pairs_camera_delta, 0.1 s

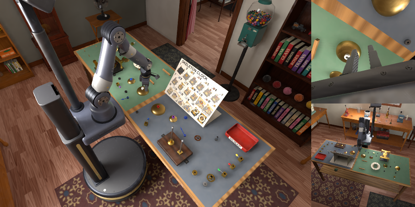R -66 -113 1384, 0 64 77, -7 77 -64, 25. Base. Camera 1099, -1 -64 -77

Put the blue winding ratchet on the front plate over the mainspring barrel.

position x=+44 y=+26 z=-17 rotation rx=-0.6 ry=-2.2 rz=-3.4
